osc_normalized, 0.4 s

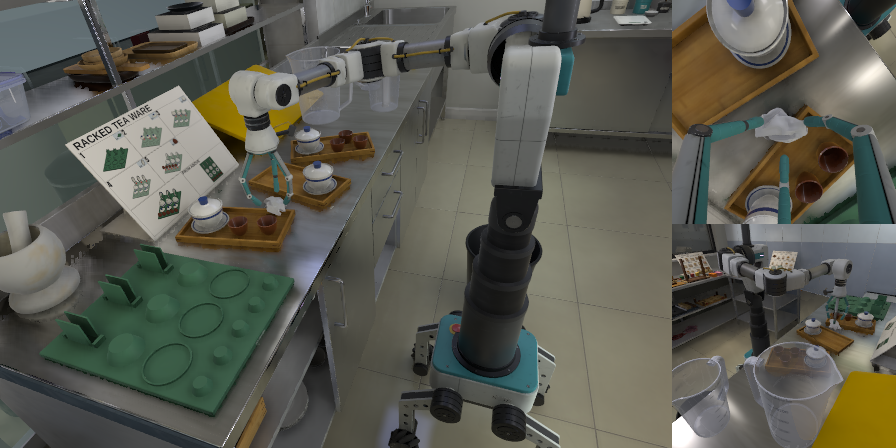R 600 57 901, 0 0 -100, -28 96 0, 70, tips 0 -42 199, 36 20 199, -36 21 199. Base. Camera 73 849 1475, 33 -74 -59, -93 -35 -9

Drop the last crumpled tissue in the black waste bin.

[0.002, -0.001, -0.049, 0.000, 0.000, 0.000, 0.51, 0.000, 0.097, 0.000, -0.077, -0.045, 0.000, 0.080, -0.047, 0.000, 0.000, 0.000, 0.000]
